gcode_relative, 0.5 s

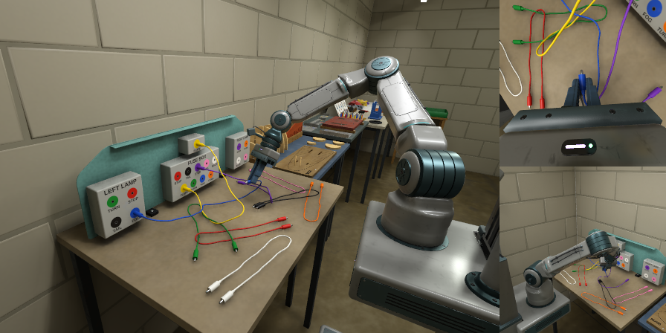R 550 -54 99, 22 45 -86, 80 -60 -11, 12. Base. Camera 173 723 492, 42 -83 -37, -88 -46 4

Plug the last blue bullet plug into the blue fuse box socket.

G91 G1 X80.2 Y1.9 Z5.8 A3.1 B4.4 C-36.2 S0.3
